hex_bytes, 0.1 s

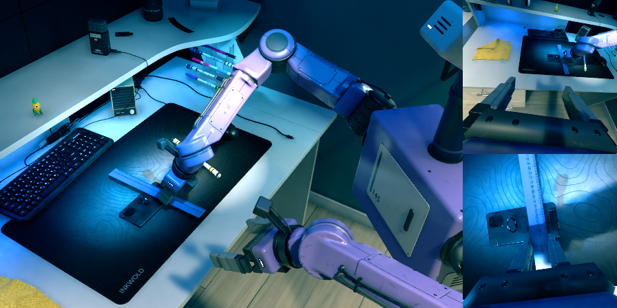R -131 957 992, -35 91 20, 50 0 86, 33. L 38 706 611, -63 57 53, 64 -1 77, 94. Camera 997, 3 63 78, 100 -4 0

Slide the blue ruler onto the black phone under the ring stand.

7FC7D580F800800800FF9800800800800800800000
